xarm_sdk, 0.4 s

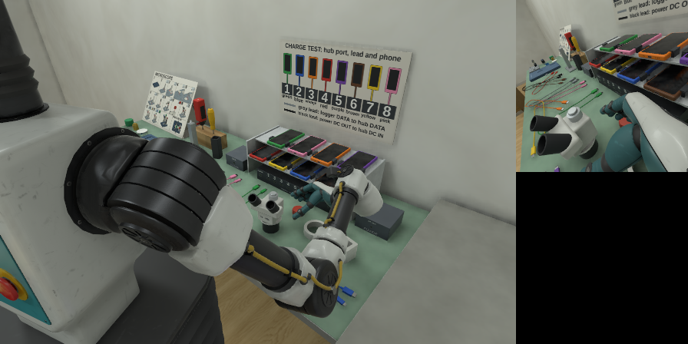R 529 -184 866, -24 77 -60, 95 30 0, 90, tips 15 -7 124, 21 96 127, 4 100 126, -13 101 122, -28 100 105. Base. Camera -192 -384 1442, 78 35 -52, 39 -92 -4
arm.set_servo_cartesian([529.1, -184.0, 865.6, 179.6, -53.5, 107.9])
arm.set_gripper_position(794)
arm.move_thumb(14.7, -6.7, 124.1)
arm.move_index(20.9, 95.7, 127.1)
arm.move_middle(3.6, 100.1, 125.6)
arm.move_ring(-12.9, 101.0, 121.6)
arm.move_little(-28.0, 100.2, 104.6)
base.move(0.0, 0.0, 0.0)

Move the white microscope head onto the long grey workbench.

arm.set_servo_cartesian([515.1, -195.5, 858.5, 179.9, -63.6, 93.2])
arm.set_gripper_position(795)
arm.move_thumb(14.6, -6.7, 124.1)
arm.move_index(21.2, 100.1, 125.7)
arm.move_ring(-12.9, 101.1, 121.6)
arm.move_little(-28.1, 100.0, 104.9)
base.move(-0.1, 0.2, 0.0)
